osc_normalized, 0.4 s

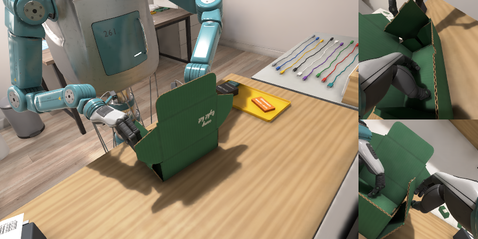R 460 -229 108, 56 11 -82, 83 -5 56, 19, tips 14 32 123, 21 65 124, 4 68 125. L 491 -73 17, 1 0 -100, -38 92 0, 64, tips 15 -7 124, 21 -87 125, 4 -87 125. Base. Camera 901 -465 537, -59 54 -60, 72 69 -8

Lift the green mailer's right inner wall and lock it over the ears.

[0.013, 0.086, 0.012, -0.029, -0.002, 0.111, 0.15, 0.003, -0.038, -0.001, 0.000, 0.000, 0.000, 0.000, 0.000, 0.000, 0.000, 0.000, 0.000, 0.000, 0.000, 0.000, -0.33, 0.000, 0.000, 0.000, 0.009, 0.002, -0.002, 0.000, 0.000, 0.000, 0.000, 0.000, 0.000]
